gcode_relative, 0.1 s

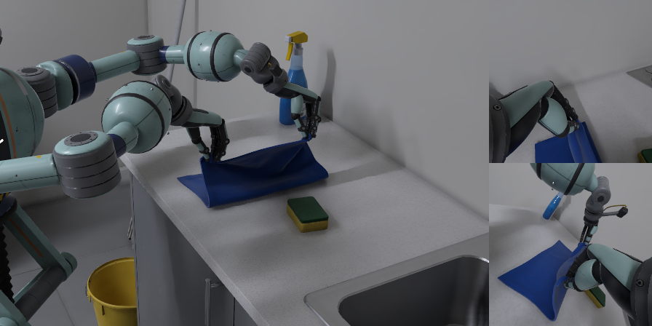R 447 299 117, 18 8 -98, 58 79 17, 0, tips 16 42 125, 20 58 125, 5 55 128, -13 48 121. L 641 483 120, 31 -31 -90, -71 -71 0, 0, tips 16 -32 124, 22 -47 125, 5 -45 124, -13 -47 122. Camera 880 -994 807, -23 86 -46, 96 28 3

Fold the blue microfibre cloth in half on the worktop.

T1 G91 G1 X-8.9 Y9.2 Z-9.2 A0.8 B-0.5 C0.3 S0.0
T2 G91 G1 X-9.3 Y8.6 Z-7.7 A-1.8 B-1.6 C-0.2 S0.0
T2 M100 (thumb) -0.5 1.6 0.4
